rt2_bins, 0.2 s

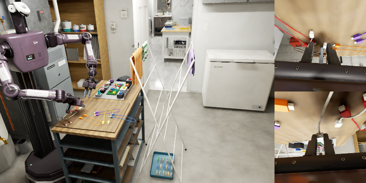R 432 117 64, -8 73 -68, -99 -12 -2, 15. L 406 203 104, 3 -55 -84, 100 2 3, 29. Base. Camera 1542 -879 848, -46 78 -43, 87 49 -4

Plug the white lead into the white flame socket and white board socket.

0 139 120 133 131 125 144 255 118 100 125 151 127 131 188 128 128 128
